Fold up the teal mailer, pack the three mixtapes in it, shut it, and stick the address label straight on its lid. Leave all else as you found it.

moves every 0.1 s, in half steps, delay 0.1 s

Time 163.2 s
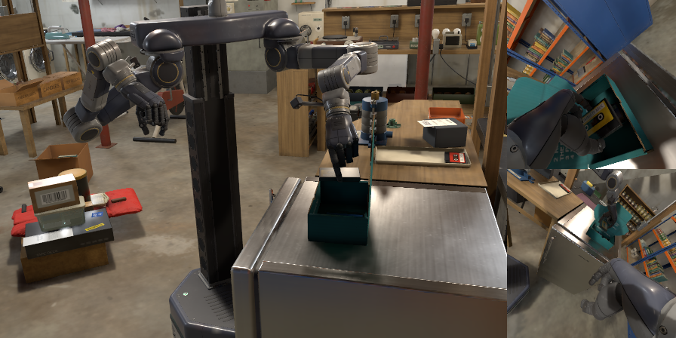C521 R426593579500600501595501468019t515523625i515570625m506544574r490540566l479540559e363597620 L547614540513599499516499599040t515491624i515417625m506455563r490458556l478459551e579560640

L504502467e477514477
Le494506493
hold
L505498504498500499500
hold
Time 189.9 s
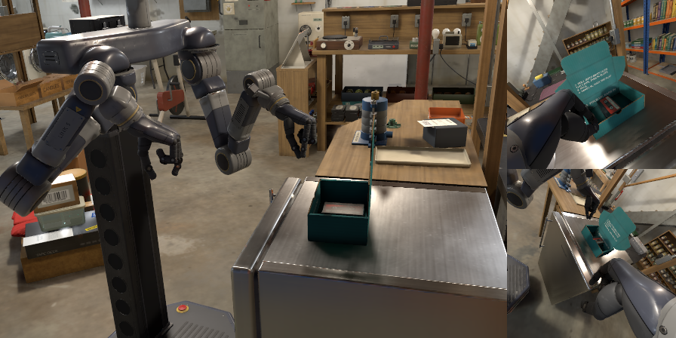C521 R449593497499600501593501536019t515523625i515570625m506544574r490540566l479540559e372597493 L527607558506592461409521537000t515461624i517450625m506456571r490459563l478460557e476631625

Lm500500498r500500498 B527448544
Li500503499 B523453539
Lt500496499 B520459533
Lt500496498 B516467527
B512476520
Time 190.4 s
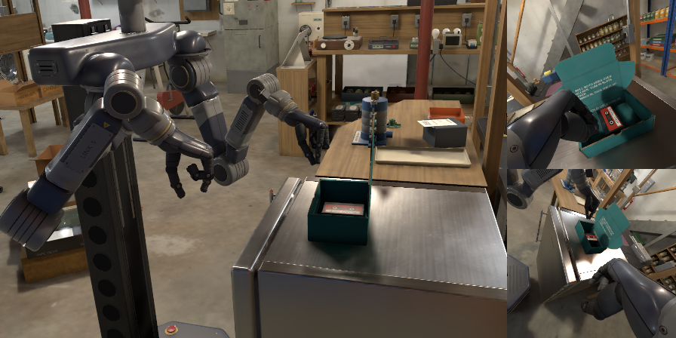C521 R467593474499600501587501549019t515523625i515570625m506544574r490540566l479540559e392596457 L534607546511592463405521523000t515461625i517450625m506456568r490459561l478460555e474631604

Li501502499 B507486512
hold
hold
hold
hold
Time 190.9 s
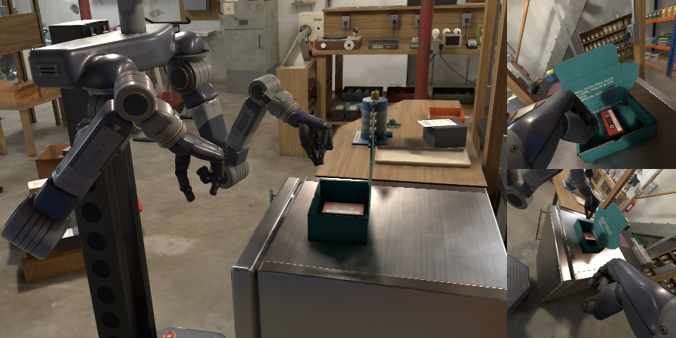C521 R471593471499600500585501552019t515523625i515570625m506544574r490540566l479540559e398596448 L536606545513592463404521520000t514463624i518452625m506456568r490459561l478460555e474631598

Lt501495499
hold
hold
Lt500496498i500499500l501500500
hold
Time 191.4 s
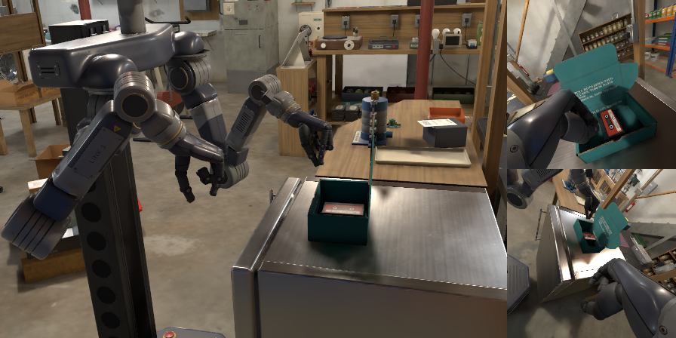C521 R471593470499600501585501552019t515523625i515570625m506544574r490540566l479540559e398597448 L536607544513592463404521520000t514463624i518452625m506456568r490459561l478460555e474631598

Lm500500501
R507498504504502499500t500503500i500497500
R543494512515506494500t500506499i500496500m500500499 L497506503m500499500
R578490523526510488500t501518495i502485496m500500497r500500498l500500498 L497512503m500500499
R591490527531514486500t500505499i500497499m500499500r500500501l500499500 L497514503500502500500
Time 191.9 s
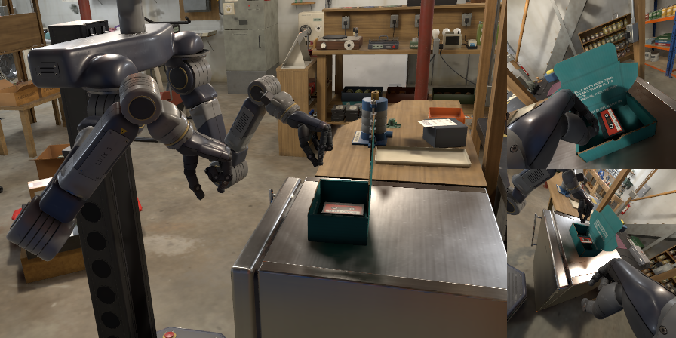C521 R477592472502600509587494549014t515527624i515568625m506544574r490540566l479540559e401597448 L535607544513592463404521520000t514463624i518452625m506456569r490459561l479460555e474631599

R593490527533514486500t501512497i501489497m500500498r500500498l500500499e548522500 L497514503
R591488527533514484500t499491503i498507503m500500502r500500501l500500501e545522503 L495512504
R590488528533516484500i499506502r500500501 L495512504500502500500
R591490527531516485500 L495512504
R591490527531514485500 L497514505
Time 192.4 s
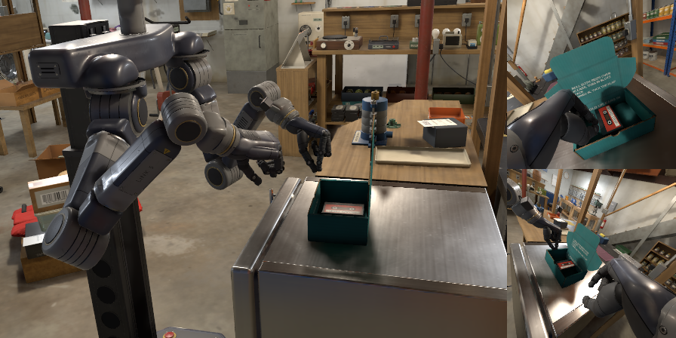C521 R504589480518591538590470531011t515529624i515566625m507544574r490540566l478539559e415603448 L535611545512592463405521521000t514463624i518452625m506456568r490459561l479460555e470633601

R591492527533514484500 L497514505i500498500
R591492527533516484500e544528522 L495512504500502500500
R592490529533516484500e542524523 L495514504i500498500
R592490529533516484500 L495514504i500498500
R592492529533516486500 L497512503498502501500i500498500
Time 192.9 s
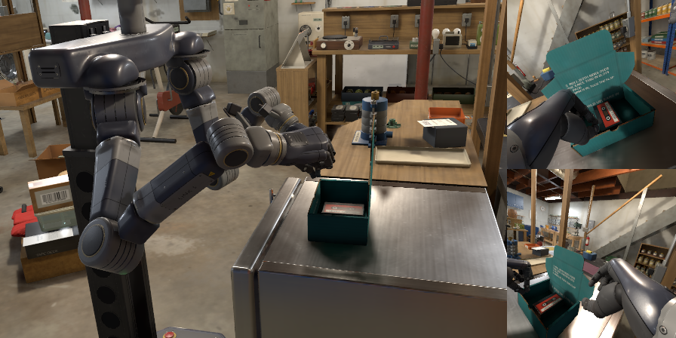C521 R530586488535572560587452507014t515527625i515567625m507544574r490540566l478539559e429611453 L534615545511592463405521522000t514463624i518452625m506456568r490459561l479460555e466634603

R592494529533516486500 L497512503t500496499i500498500
R592494529531516485500 L497514503i500498500
R583492526529514485500e544514529 L495512504i500498500
R546494515518508490500 L495506504i500498500
R512498505505504496500 Li500498500
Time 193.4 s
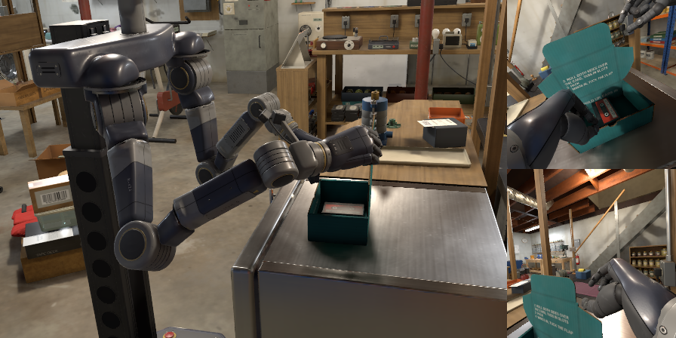C521 R555584495550548572580443482014t515527625i515567625m507544574r490540566l478539559e442616461 L533619545511592462405521523000t514463624i518452625m506456568r490459561l479460555e462635605

R498498501 Li500498500
Li500498500
R500498508 L498504501i500498500
R508498533 L500518500i500498500
R513498557 L498532501i500498500
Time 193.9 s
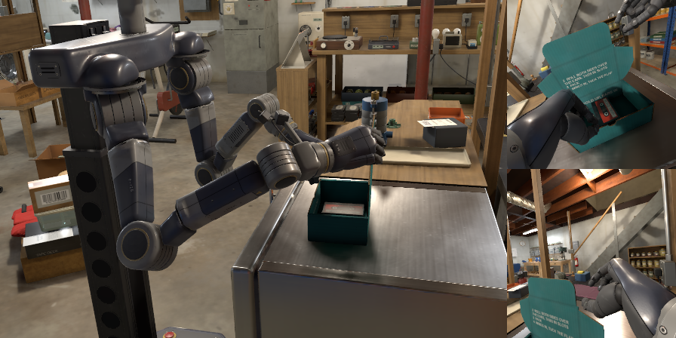C521 R556584496552547572580443480014t515527625i515567625m507544574r490540566l478539559e443617462 L533620545511592462405521523000t514463624i518452625m506456568r490459561l479460555e462635605

R512498561 L499532502i500498500
R509498552 L499522502i500498500
R505498530 L499510502t500497499i500498500
Lt501488496i501506497
Lt503474488i504520488
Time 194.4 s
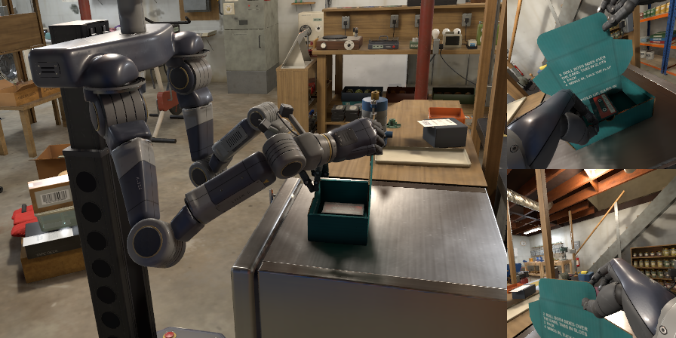C521 R559583509551547572580443480014t515527625i515567625m507544574r490540566l478539559e447617464 L533625545511592461405521523000t514463624i519452624m506456568r490459561l479460555e457636608

Lt506462479i507532477m500499498r500499498l500500498
R499498502 Lt506464481i507532477m500500497r500499497
Rt501502500 Lt506469486i506527483
R499498502499500496500t500507500i500496500e497498497 L499510502t507469485i506528482m500500498r500499498l500499498
R501500502498500492500 Lt508468484i507529481
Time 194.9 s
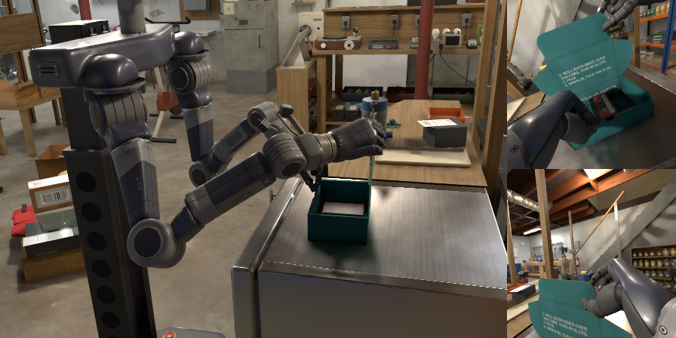C521 R559583508552547572579442480013t515528625i515567625m507544574r490540566l478539559e447617464 L533625545511592461405521523000t511460623i518454624m506456565r490458558l479460553e457636608

R500500500497500490500t500506499i500496500 Li507530481m500499499
R499500502497500490500t500506499i500495500 L499510502502502501500
R499500502497500490500t500505500 Lt508468484i507531480
R499500502499500488500t500503500i500495500
R499500502499500488500t500503500i501495500
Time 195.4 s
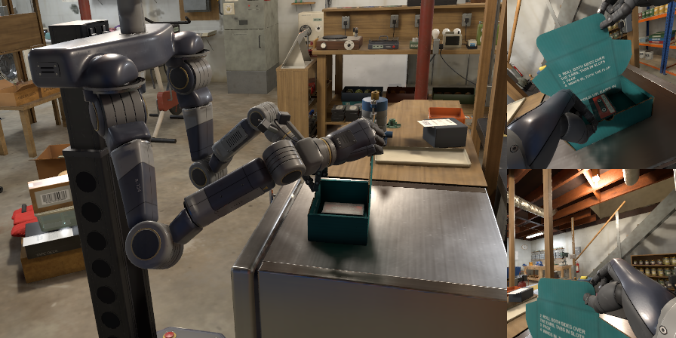C521 R559584508556544570574435482000t515537624i515560625m507544574r490540566l478539559e446619466 L533625545511592462405522524000t511459623i518454624m506455564r490458557l478459552e457636608

R497500503496500487500t500501500i501495500
R497500505496500487500t501509497i502491497m500500499r500500499 Lt508467483i507532479
R499500504496500487500t502524490i504478490m500500497r500500497l501500498 Lt508466482i507533478r500500499
R499500504495500485500t504536481i507467481 Lt509465482i508533477m500500499
R499500502497500484500t504537479i507467480m500500497r500500497l501501497 Lt509464481i508534476
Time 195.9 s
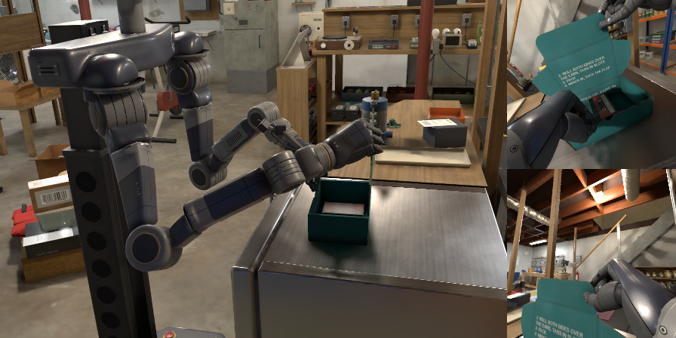C521 R559584509561539569565426484000t516539624i516556625m507544573r490540564l479539558e444622470 L533625545511592462405522524000t511459623i518454624m506455564r490458557l478459552e457636608

R498500501497500482500i507468481m500500497r500500497 Li508535476r499499499l500500499
R498498501496500478500t502535480m500500497l501500498 Lt509464480
R498498501495502476500t501534481m500500497r500500497l500500498
R498500501495502476500t500534481m500500497l500500498
R498500501494500479500
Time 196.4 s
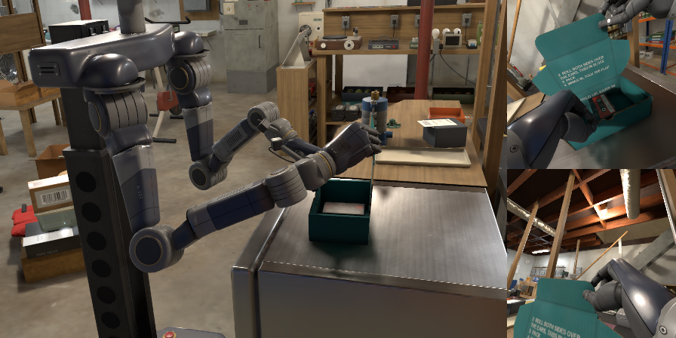C521 R559584509567530568551415487000t519541623i516555624m507544568r490540561l479540555e444627478 L533625545511592462405522524000t510458623i518454624m506455563r490457556l478458551e457636608

R500498500496500480500m500500497r500501497l500501498
R500498500497502482500
R498498501497502484500t499534481m500500497l500501498
R498498501496500478500
R496500501494500473500t498534481m500501498r500501499l500501499
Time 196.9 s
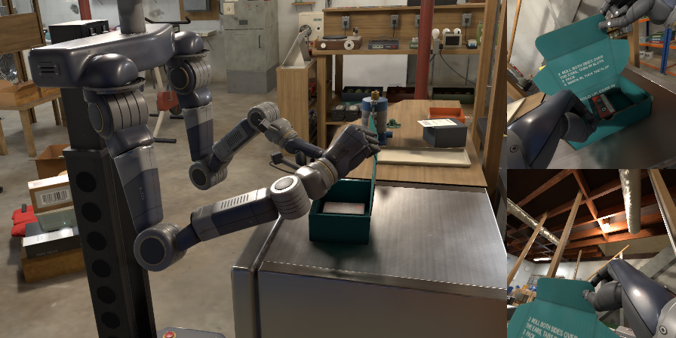C521 R558584509571522567538408491000t519541623i516555624m507544565r490541557l478541552e444629483 L533625545511592462405522524000t510458623i518454624m506455563r489457556l478459551e457636608

R496502501493500469500
R496502501492500465500
R494502502493502462500i507467480r499501499
R492502502493502462500e517498508
R490504501493500462500 L499510502
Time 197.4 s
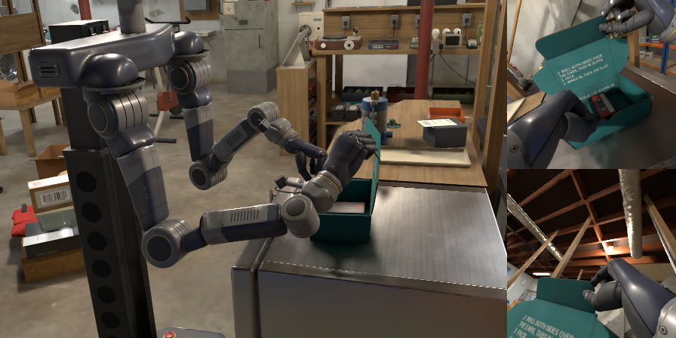C521 R557585509575506566510401498000t519541623i516555624m507545563r490542556l478542551e447630489 L533625545511592462405522524000t510458623i518454624m506455563r489457556l478459551e457636608

R486506502493500462500
R482510503494500473500
R476514505t497534481r500501500
R475518505501500502500
R476518505505500515500
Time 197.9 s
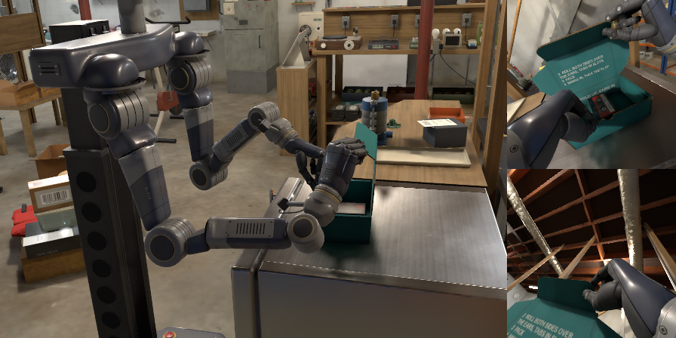C521 R553588510575494566490401503000t519542623i516555624m507545563r490543556l478542551e448630491 L534625545511592461405522524000t510458623i518453624m506455563r489457556l478459551e457636608

R482518503506500521500t496531482i507466479
R490518501506500521500
R494518500504500522500
R496518499504500522500
R498514499503500516500
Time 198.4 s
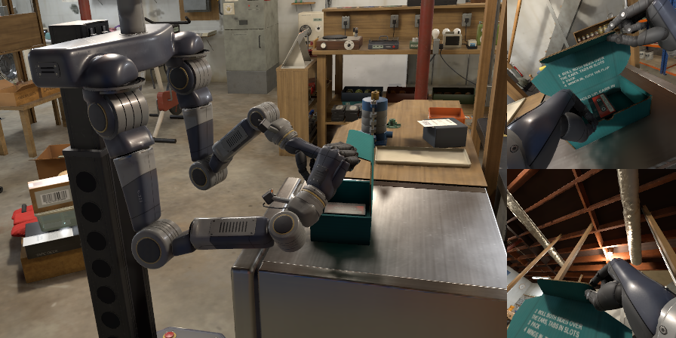C521 R549592511575504566508400498000t515544623i517555624m507545563r490543556l478542551e440633494 L533625545511592461405522524000t510458623i518453624m506455563r489457556l478459551e457636608

hold
hold
R501506498499500504500t501528484i506468481 L499510502
R501508498501500512500t500515494i503484493 L501512502t509470485i507530481m500500501r500500501l500500501
R501510498504500520500t500499500i500501500 L502512501501498502500t506489495i502510494m500501505r501502503
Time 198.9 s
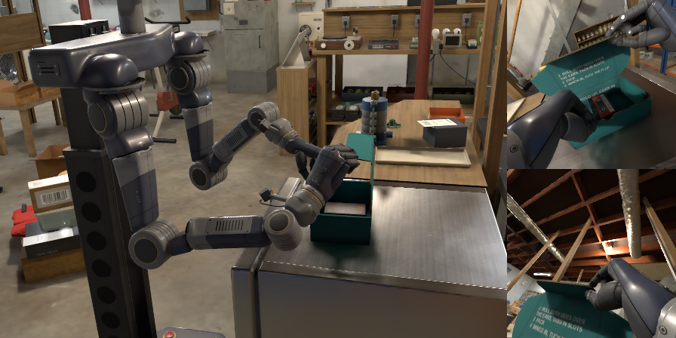C521 R549593511575508566514401496000t515543623i517554624m507545563r490543556l478542551e438634495 L533625545511592461405522524000t510458623i518454624m506455563r489457556l478459551e457636608

R502512499505498524500t500499500i499502500 L505514503t505509501i498486501m500501509r501503508l501502505
R501514504505498525500t500497500i498502500 L504516501503498503500t504516501i497479501m500499507r500502505l501502508
R499520504505498530500t500495500i499501499 L501518502t503514501i496479501m500500506
R497526505506500536500t500488501i499505499m500499503r500499502l500499502 L497518503t501509501i496478503r500500502
R497528505507500538500t500487501i499507499r500497504l500499503e480502497 L495518504i496480503r500500502
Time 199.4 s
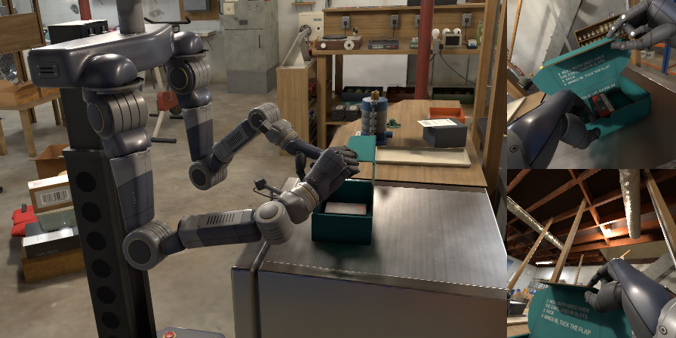C521 R549597511570521568536407491000t514540623i516564626m507545563r490543556l478542551e435634495 L534625545512592462405522523008t515472624i517443622m506456573r490460562l478461559e457636608

R499526502509500537500i499506499m500498507r500498506l501498505e485500492 L495520504i496481503m500500501r500500502
R504524501508500533500t501494501i499503499m500499507r500500504l501499503 L497520505i496481503r500500502
R505520496507500531500m499500506r500500503l501498504 L497516503r500500502
R496506474508498533500i499495500m499500504r500500502 L494502502i501505500
R486492446511498536500t500499500i499492499r500500502l501499503 L492492502498500499500i501511500
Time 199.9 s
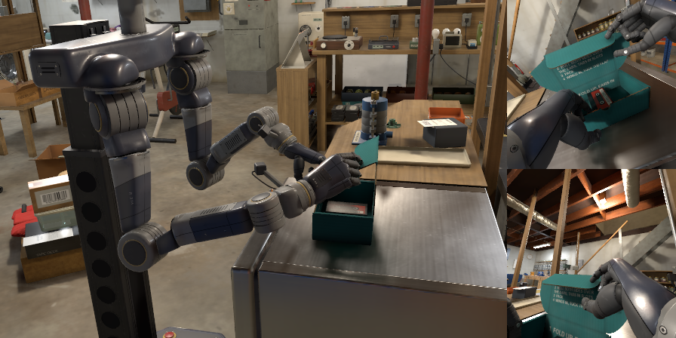C521 R548602511561536570563423485018t515527624i515577625m506543572r490541562l479540557e432635494 L533629546511592463405520523021t515474625i513421626m506456574r490460566l478461559e455636609

R476490426513496538500i499492500m500500502r500500502l500500502 L504456505487502504500i502511500
R470496421513494536500i500494500r500500502 L519426513476504509500
R480500439511496530500i500496500 L529436533476506511500
R493502462509498524500 L535462554479506513500
R499502475509498522500i500499500 L535474563478504511500
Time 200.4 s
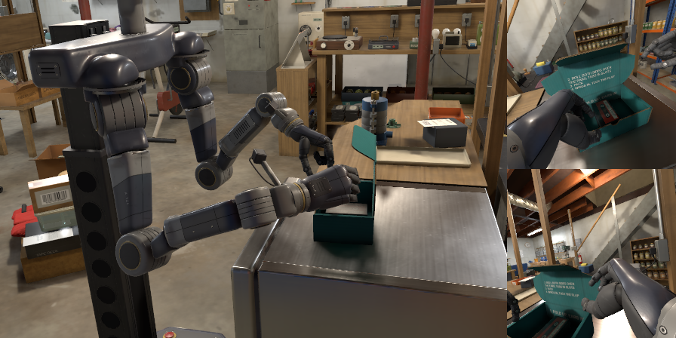C521 R543602493546545577583449480015t515526624i515568625m506543574r490541565l478539560e435631484 L537616550503586448404517523015t515474625i515432626m506456574r490460566l478460559e462635606

R501502477509498522500 L535476563478502511500
R501502475509498522500 L535476563480504510500
R503502474509498522500 L537476560480504510500
R512504478510498520500e516476462 L543480554481502512500
R520506482510498518500 L547484547481502512500
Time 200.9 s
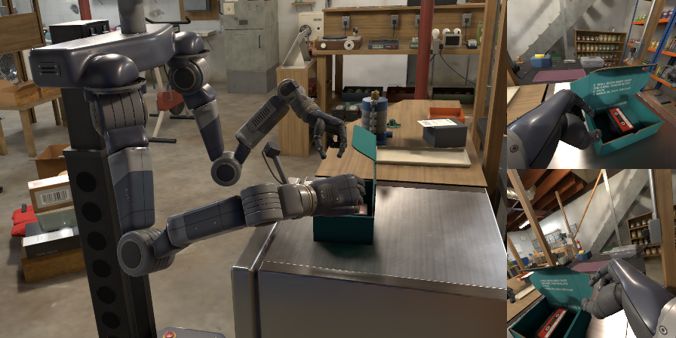C521 R544603486535546582593469478015t515526624i515568625m506543574r490541565l478539560e438627475 L547609566493573432403512523015t515474625i515432626m506456574r490460566l478460559e472633607

R524506482508500519500 L549488544482502510500
R525506484508500521500 L554490542482502510500
R528508490511498522500 L575494534475502514500
R532508497513498521500 L594498520470500517500
R530506504510500518500 L586502502472500517500
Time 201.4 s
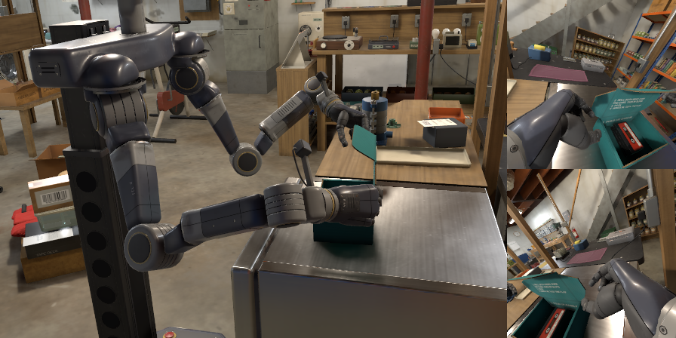C521 R551605482524543587597491478015t515526624i515568625m506543574r490541565l478539560e445620467 L565606576483556419403505523015t515474625i515432626m506456574r490460566l478460559e486627609

R523504506504502513500 L564504485477500513500
R508502506 L531502486488498508500
R499500502501500502500 L507500494496498501500
hold
hold
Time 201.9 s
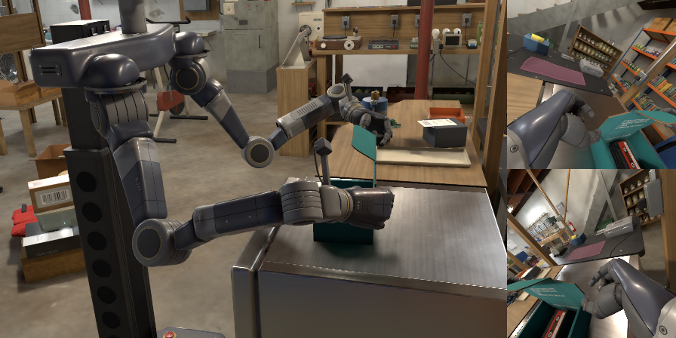C521 R555606483521542588597500477015t515526624i515568625m506543574r490541565l478539560e450616465 L576606574479542412403500523015t515474625i515432626m506456574r490460566l478460559e495621608

hold
hold
L498500501
R498498501 L498500499
hold
R501500502 L498500501
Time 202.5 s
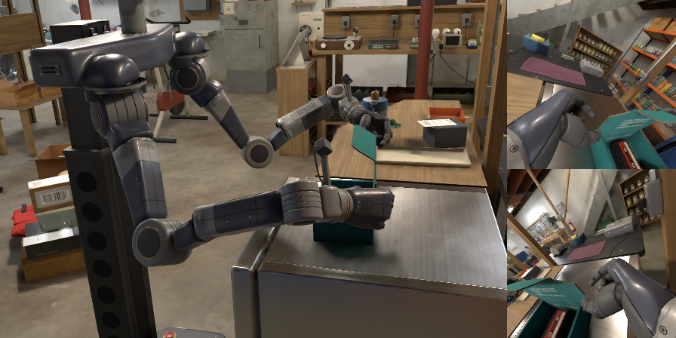C521 R555606483521542588597500477015t515526624i515568625m506543574r490541565l478539560e450616465 L576606574479542412403500523015t515474625i515432626m506456574r490460566l478460559e495621608

hold
hold
R504498520t500504500i500496500 L493498483t500495500i500506500
R511498538500498500500 L490498465500498500500
R514498546t500504500i500495500 L487498458t500495500i500507500
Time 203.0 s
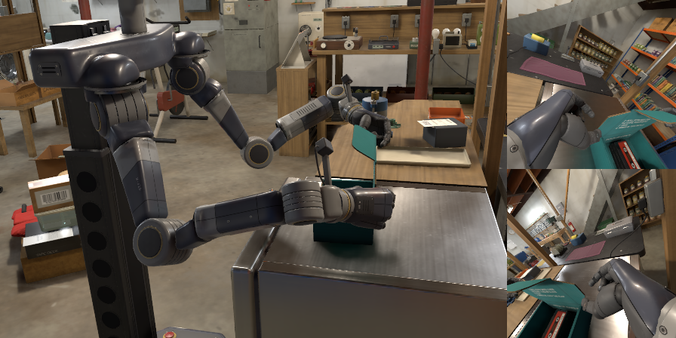C521 R556606484521542588597500477014t515527624i515567625m506543574r490541565l478539560e450616465 L576606572479542412403500523014t515473625i515433626m506456574r490460566l478460559e494621608

R514498542500498500500t500504500i501495500 L489500462500498500500t500495500i501507500
R508498527i501495500 L493498477500498500500t500495500i501507500
Rt500503500i501495500 Lt500495500i501507500
Rt500504500i500495500 Lt500495500i501507500
Rt500504500i500495500 Lt500495500
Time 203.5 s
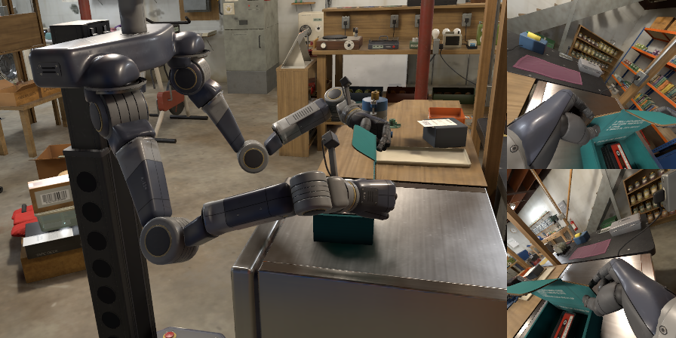C521 R559606493519542589598500479004t515533624i516560625m506543574r490541565l478539560e453617467 L574606564481543412402500521000t515465625i516444626m506456574r490460566l478460559e491623605

Rt500504500i500495500 Lt500495500
R498500501500502500500t500504500i501495500 L496500501500498500500t500498499i500504499
R496500501500516500500t500504500i501495500 L494500502500484500500t501488496i502512496m500500499r500500499l501500499
R492500502500530500500t499504500e466524512 L492500500500470500500t502479491i504521491m500500497r500500497l501500497
R487498504500534500500t500508497i501491496m500500499l501500499 L488500501500464500500t503473488i505526487
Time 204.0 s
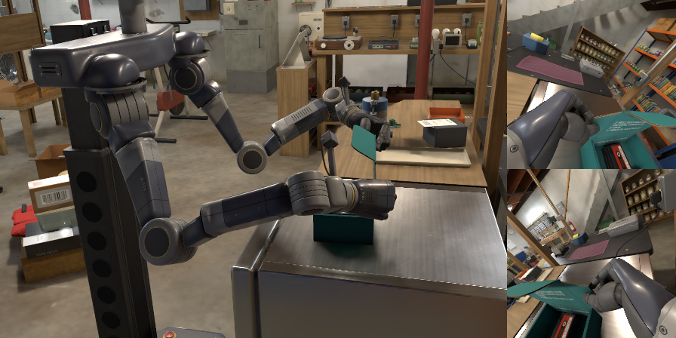C521 R559606492524542587597500474000t516538625i517554626m506543574r490541565l478539560e451618468 L574606565485543411401500516000t515462625i517449626m506456574r490460566l479460559e489625604

R485498506500536500500t501517493i503482492m500500497r500500497l501500497 L486500502500464500500m500500497r500500497
R487500506500536500500t503524489i505475487 L486500502500464500500m500500497r500500497l500500498
R488498508500536500500i505477488m500500497r500500497 L486500502500464500500m500500497l500500498
R486498508500536500500i505475488m500500497r500500497l501500498 L484500501500464500500m500500497r500500497l500500498
R484498509500536500500m500500497l501501498 L483500499500464500500m500500497r500500497l500499498
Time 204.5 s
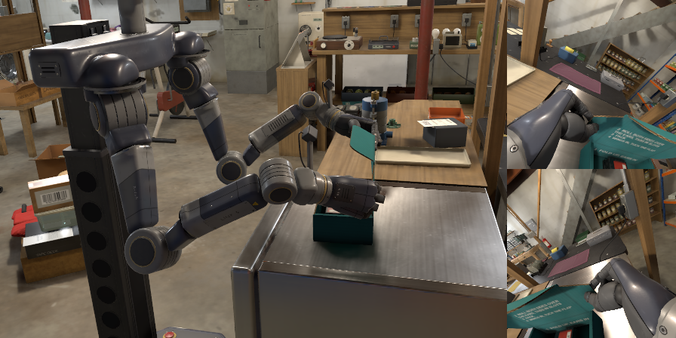C521 R557606493552542575582500443000t515540624i517552625m506544571r490541563l479539557e441626476 L572606565516543411402500482000t515461624i517449625m506456569r490460561l479460555e474632603

R483500511500536500500m500500497r500500497l501501498 L480500497500464500500
R483500513500536500500i505475487m500500497r500501497l500500498 L478500496500464500500i505526487m500500497r500499497l500499498
R480500518498536501500 L475500493499464498500
R479500521498536501500m500500497r500501497l500500498 L474498489499464498500m500500497l500499498
R479500527500530500500 L470498484500470500500
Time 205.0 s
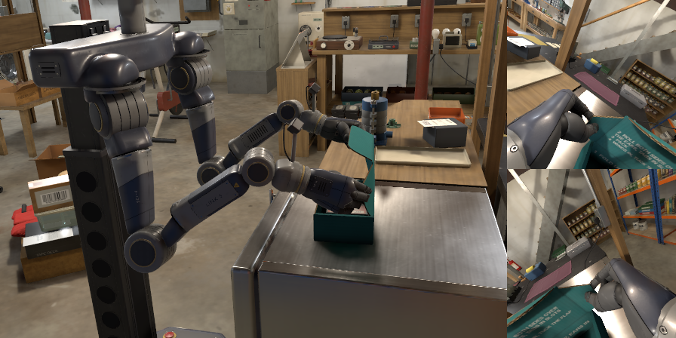C521 R553606495574542553558500419000t514540624i517552625m506544567r490541559l479540554e437633490 L568607565545543422414500450000t514460624i517449626m507456565r490459557l478459553e461635603

R482498532499520498500t505522490m500500497r500501498l500501498 L471498479500480500500m500499498r499499499
R486500536500510500500 L474500474500490500500
R490502536 L475500472
R494502537m500501499r499501499l500501499 L480500468r500498499
R498500536 L485500469
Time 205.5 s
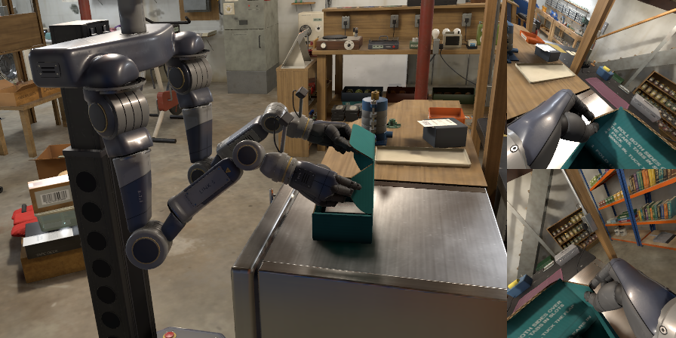C521 R549606501582542539543500410000t516540624i517552625m506544564r490542556l478541551e435635497 L562606561559542431424500435000t516461624i517448626m506455562r490458556l478458551e456636604

R502500527 L489502478
hold
hold
hold
hold
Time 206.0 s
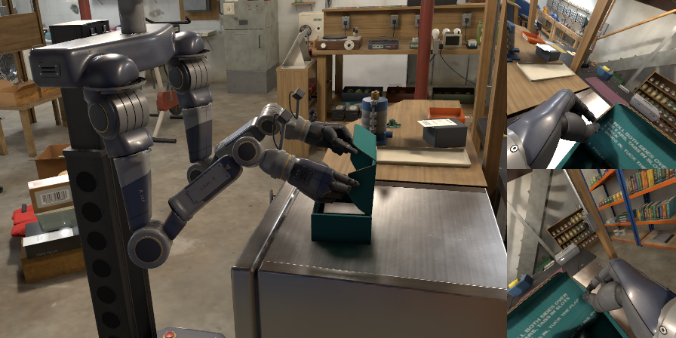C521 R549606504582542538542500409000t517539624i517552625m506545563r489543556l478541551e435635497 L560606558560542432425501434000t517461624i517448626m506455562r490457556l478458551e456636604

Rt501524489
hold
Rt500518493i504481492 L496500487t500480492i504521491
R497500518500494500500t500506498i501493498 L489500483498504501500t500493498i501507498
R492498523t500499500i500501500 L482498480t500501500i500499500
R495498525500494500500t500498500i500501500 L482500482t500502500i500498500
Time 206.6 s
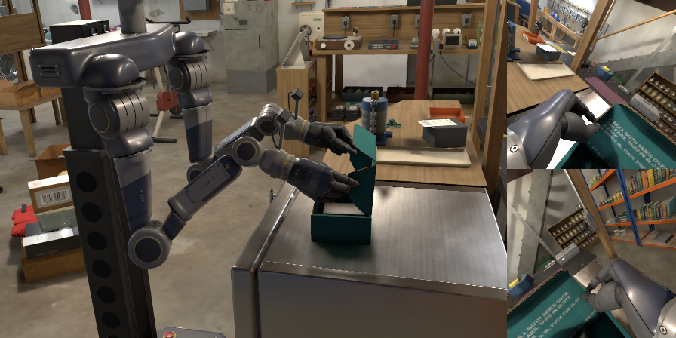C521 R548606505582542538542500409000t518538624i516555626m506545563r489543556l478541551e435635497 L559606557560542432425500434000t517462625i516446626m506455562r490457556l478458551e456636604

R499500519t500497500i500500499 L489500484t500503500i500499500
R501502516t500497500i500500499 L494502485501502502500t500504500i500499499
R501502518t499491499i500507498m500498503r500498504l500499504 L495502483t499510499i499491498m500501505r500502504l501502502
R501500518500494500500t498491499i500508497m500499507r500499504l500499503 L495500483500504500500t498509499i499491497m500501504l501503503
R503500518498490501500t498495500i500507498m500499505r500498507l501498506 L495500485500508500500t498505499i499491497m500501508r500502507l500502506
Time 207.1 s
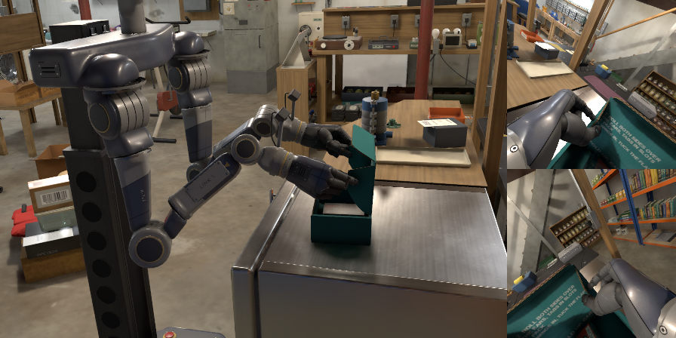C521 R548606510581542540544500410008t517531624i515563626m506544564r490542558l478541553e435635498 L557606553559542431424500435008t517470624i515437626m507456565r490458557l479459552e456636604

R504500513498490501500t498500500m500500503l501500503 L498500486500510500500t499500500i500496498m500500505r500500504l500500504
R503500510500488500500i500499499m500500502r500500504l500500503 L500500492500512500500i500500499r500500503l500500503
R499500496501480502500i500497499m500500502r500500502l500500502 L501500504501520502500i501503500m500500502r500500502l501500502
R495502483501472502500i500496500m500500502r500500502e487498483 L501500518501528502500i501505500m500500502r500500502
R493500475500466500500i500495500m500500502e489498476 L504502528500534500500i501506501r500500502l500500502
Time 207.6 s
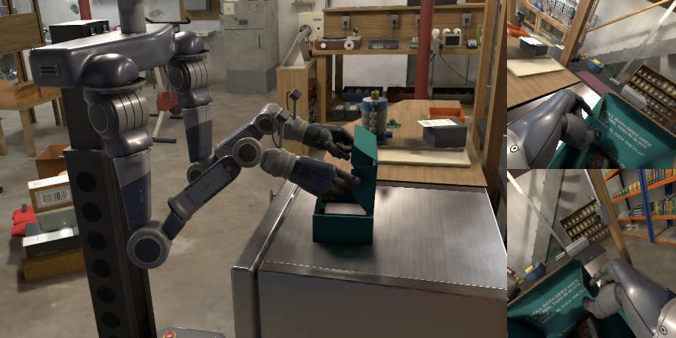C521 R548606511574543551557500418013t515529624i515569624m506543570r490541564l478540558e435635497 L556606552548543424416500446014t515472624i515430624m507456571r490459563l479461558e456636604

R493500471500464500500i500495501m500500502r500500502l501500501 L507500529500536500500i500506501m500500502r500500502
R497498470500464500500m500500502 L509500529500536500500i500506500l500500501
R502498470500464500500i500497500m500500502 L512498528500536500500i500505500m499500502r500501501
R504498472500462500500i500497500m500500502l500499501 L516498525500538500500
R507498473500462500500i500498500m500501502 L517498522498538499500i500503500
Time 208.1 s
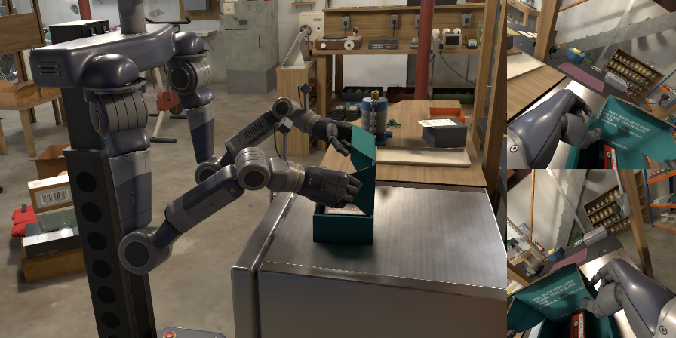C521 R547606504553543573581500441010t515529624i515564625m506543573r490541566l479540559e435633488 L559606559520543412403499477011t515472624i515436625m506456574r490459566l478461559e461635605

R508498477502464499500 L516498520498536499500
R507496481501470498500i500501500 L515496516499530498500i500499500
R503496489499482498500 L507496510500518500500
Ri500502500 L499498504500506500500i500498500
hold
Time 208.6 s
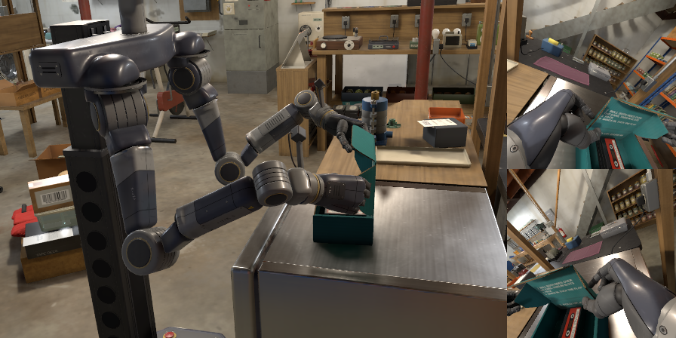C521 R549606499533543584593500463010t515529624i515564625m506544574r490540566l478539560e440626475 L562606563497542409400500503010t515471624i515437625m506456574r490460566l478461559e474632603

hold
hold
hold
R503502476500486500500t500490500i500510500 L508502521500512500500t500509500i500490500
R506504450500472500500t500482500i500518500e529460450 L520502540500524500500t500517500i500482500
R523500445500474500500e540452446 L539500539500522500500t500517500i500482500
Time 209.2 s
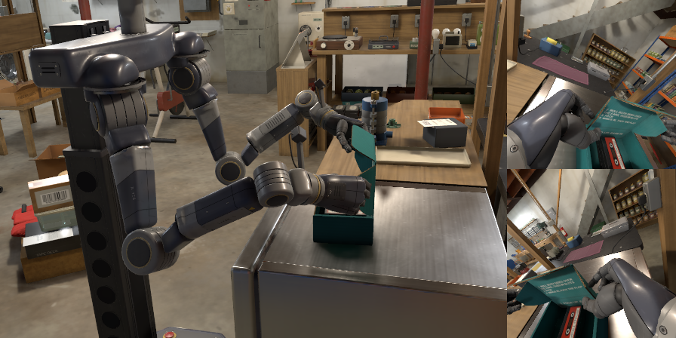C521 R549606497530543585594500467013t515527624i515566625m506544574r490540566l478539560e442625473 L562606565494542410400500506012t515473624i516435625m506456575r490460566l478461559e476631604

R541498455500484500500e549454460 L551500524500516500500
R548496479500492500500t500496500 L552498506
R546496501 L544496485
R537498518 L529498471502500499500
R526498526 L517498466
